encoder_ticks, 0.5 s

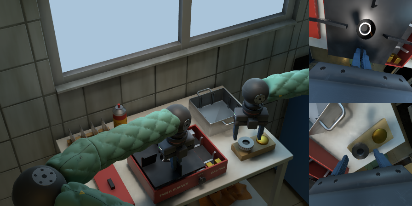R joints 99 37 -97 117 -85 85 -81, 660 -55 904, 0 0 -100, -34 -94 0, 76. L joints 123 55 -123 127 102 -75 72, 612 246 919, -1 0 -100, 13 -99 0, 5. Torso joints 540. Camera -254 630 1985, 72 -26 -64, -35 -94 -1
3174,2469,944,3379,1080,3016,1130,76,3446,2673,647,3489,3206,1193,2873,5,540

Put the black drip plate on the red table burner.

3173,2469,943,3379,1079,3016,1130,76,3440,2676,652,3492,3197,1192,2876,0,540
